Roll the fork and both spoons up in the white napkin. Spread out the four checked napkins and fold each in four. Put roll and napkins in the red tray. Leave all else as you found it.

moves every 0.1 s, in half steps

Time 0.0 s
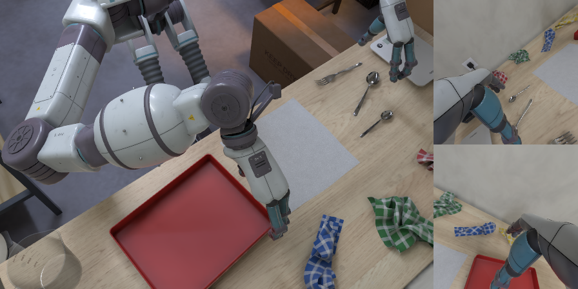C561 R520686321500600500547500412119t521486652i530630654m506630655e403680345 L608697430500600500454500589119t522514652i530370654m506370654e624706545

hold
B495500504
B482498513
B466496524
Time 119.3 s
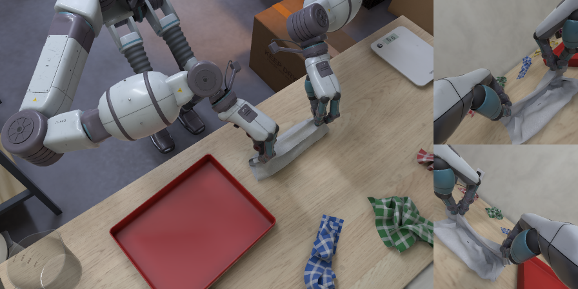C561 R528717366524595479572468439000t519554652i530562655m504559654e386701366 L566717393513595470465533588000t520453654i530437655m506440654e611700528

R486510523495500493500e480504504 L484510523492500497500
R484514525495500493500 L482514524492500497500
R481516526495500493500 L479514526492500497500
R480516524497500494500 L482514524492500497500
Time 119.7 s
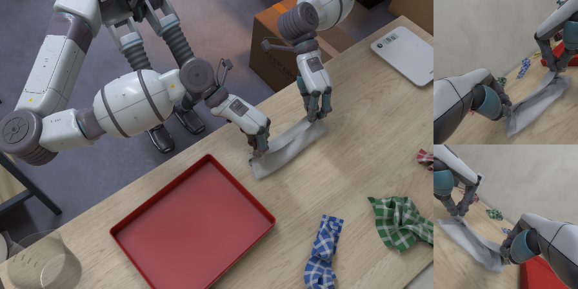C561 R524719371529592475570462440000t519554652i530562655m504559654e382703367 L563719398515592464466539586000t520453654i530437655m506440654e611703533

R482516524496500496500 L482514524494500497500
R484516523496500496500 L484516523494500497500
R486514521496500496500 L486514521494500497500e498504518
R486516517496500498500 L486516519
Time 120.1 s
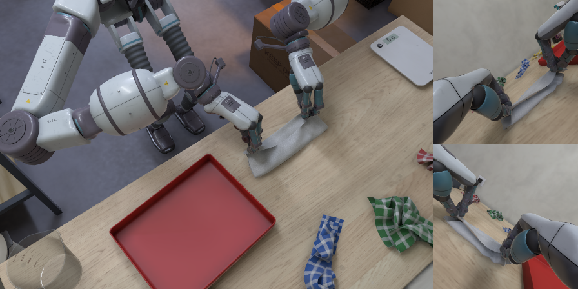C561 R521722375532591473569458441000t519554652i530562655m504559654e377706369 L560722402516590460466543584000t520453654i530437655m506440654e611706538

R488516517498500498500 L486514517496500498500
R489518515498500498500 L489520515
R488520517498500498500 L489520515498500500500
R489520515498500498500 L489520515498500500500
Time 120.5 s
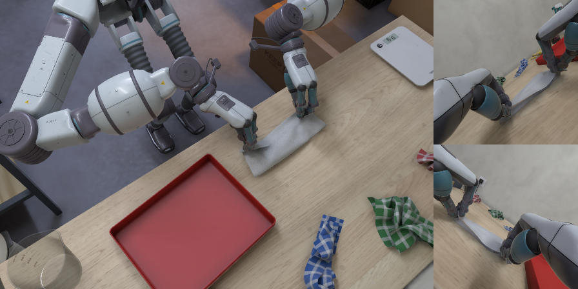C561 R519726378533590472569456442000t519554652i530562655m504559654e375708370 L557725405517590459467545583000t520453654i530437655m506440654e611708540

R489518513498500498500 L491518515496500498500
R491516513498500498500 L491518513
R493516511498500498500e490504503 L493516511
R493514507 L495512508
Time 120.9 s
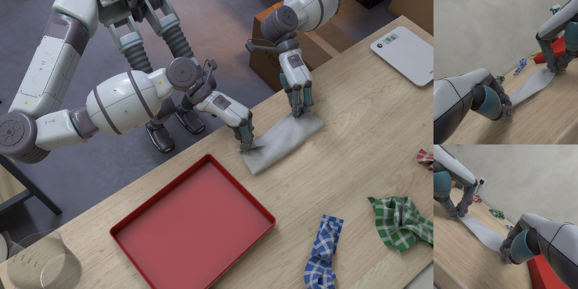C561 R517730381535589470568454443000t519554652i530562655m504559654e373710371 L555729408518589457467546582000t520453654i530437655m506440654e610710543

R495510506 L497510506498500500500
hold
hold
hold
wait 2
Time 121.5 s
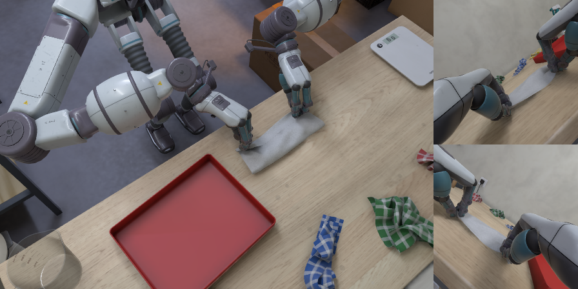C561 R517730382535589470568454443000t519554652i530562655m504559654e372711371 L555730409518588456467547582000t520453654i530437655m506440654e610711544

hold
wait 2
Rt506529486i499477489m502491494 Lt505463483i498523489m500509495
Rt504516493i499490495m501500498 Lt503476491i499511495m500500498
Rt503494500i500507499m501513500 Lt502498497i499491500m500487500
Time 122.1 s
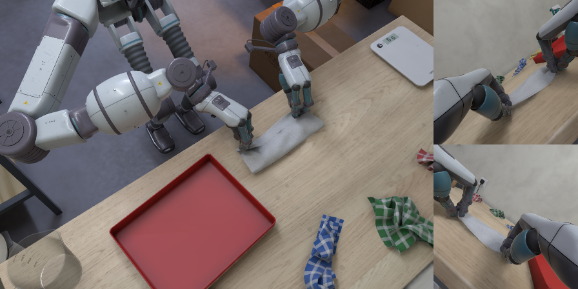C561 R517730382535589470568454443000t519555652i529564655m504561654e372711371 L555730409518588456467547582000t520452654i530435655m505439653e610711544

Rt503481502i500515501m501519501 Lt501511499i499484501m500479502
Rt503481502i500515501m501518502 Lt501515499i500484499m500483501
Ri500511500m501510500 Lt500513501m500490501
Rm501504500 Lt500505500i500497499m500497500
